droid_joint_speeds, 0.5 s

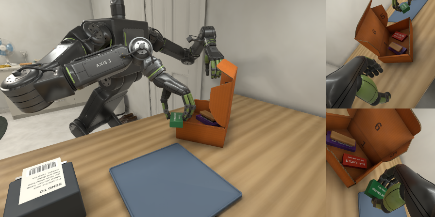R joints 30 65 -29 132 52 -76 28, 420 -263 118, 5 -10 -99, 93 36 1, 35, tips 16 20 124, 21 70 125, 4 71 125, -13 70 121, -27 67 109. L joints 48 49 -34 120 75 -84 1, 429 165 167, 0 0 -100, -60 80 0, 53, tips 15 -13 125, 21 -81 126, 4 -81 125, -12 -82 121, -27 -84 109. Torso joints 372. Base. Camera 610 -737 349, -42 83 -38, 90 44 -3

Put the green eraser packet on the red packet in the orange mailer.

[0.35, -0.47, -0.29, -0.22, 0.16, -0.07, -0.60, 0.79, -0.003, 0.001, 0.000, 0.000, 0.000, 0.000, 0.000, 0.000, 0.000, 0.000, 0.000, 0.000, 0.000, 0.000, 0.000, 0.00, 0.00, 0.00, 0.00, 0.00, 0.00, 0.00, 0.45, 0.000, 0.000, 0.000, 0.000, 0.000, 0.000, 0.000, 0.000, 0.000, 0.000, 0.000, 0.000, 0.000, 0.000, 0.000, 0.000, 0.000, 0.000, 0.000]
